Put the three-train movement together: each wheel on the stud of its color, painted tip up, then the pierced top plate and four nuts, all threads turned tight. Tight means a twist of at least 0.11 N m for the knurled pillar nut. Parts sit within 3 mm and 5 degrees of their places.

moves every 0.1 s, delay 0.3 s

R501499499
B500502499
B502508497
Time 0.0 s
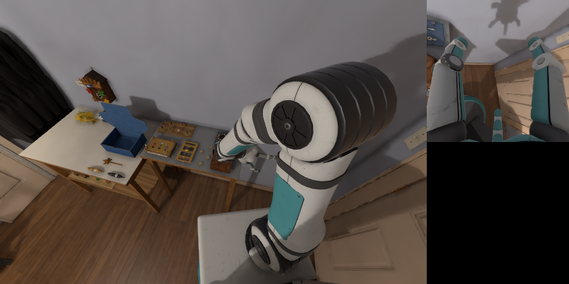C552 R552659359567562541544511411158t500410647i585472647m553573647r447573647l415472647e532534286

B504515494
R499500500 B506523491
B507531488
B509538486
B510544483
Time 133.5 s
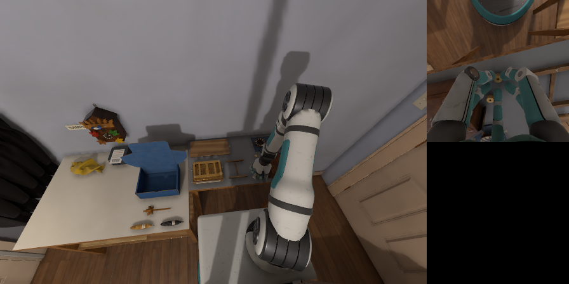C552 R569731366500600500453500588028t500479646i520493646m513518647r487517647l480493647e561571336

hold
hold
Rt500501501i499500501m499499500r502498500l502501500
Rt500504501i496501501m497496500r504495500l505502500
hold
Rt500506500i494502500m497496500r504495500l505502500
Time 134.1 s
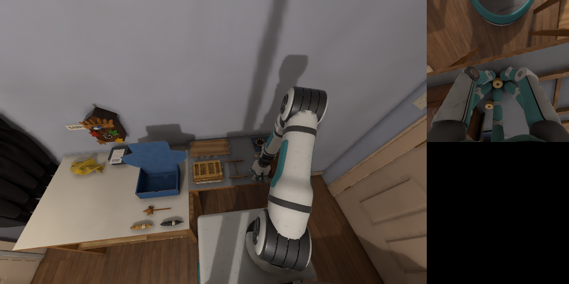C552 R569734366500600500453500588028t500479646i520493646m513518647r487517647l480493647e561574338

Rt500506499i494502499m497496499r504495499l505502499
Rt500506500i494502500m497496500r504495500l506502500
Rt500501500i498501499m497496500r501499499l501500500
Rt500503498i494502496m497497498r503495496l505501497
Rt500507495i489504493m495493494r506491493l510502494
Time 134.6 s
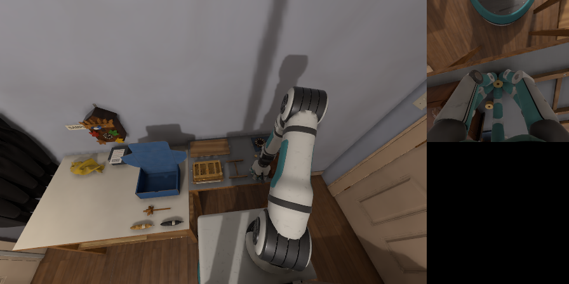C552 R569734366500600500453500588016t500485647i516495648m510513647r491512648l485496647e561574338

Rt500510494i486505492m493490492r509488492l514504492
Ri486504492l513504492
R501498499
R500495499m493491494l512503493
R497490500500497500500
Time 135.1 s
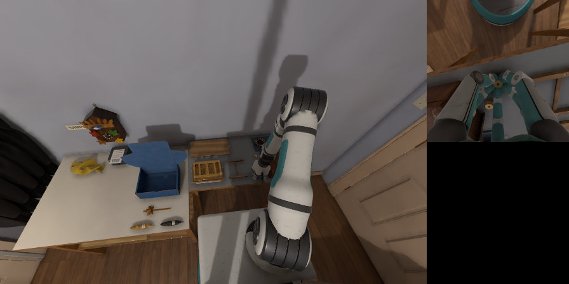C552 R569734366500600500453500588012t500486647i514496647m509512646r492511647l487496647e561574338

R492485501500493500500
R478482502500481500500
R464481503500469500500
R455482506500461500500
R451483506500458500500
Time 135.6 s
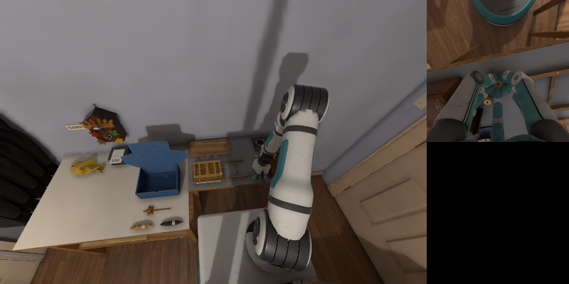C552 R567731366500600500449500586012t500486647i514496647m509511646r492511647l487497646e560571336

R450484507500457500500
R450485506500456501500
R450485507500456501500i486502492m493492494l512502493
R450486507500456501500
R450486507500455501500
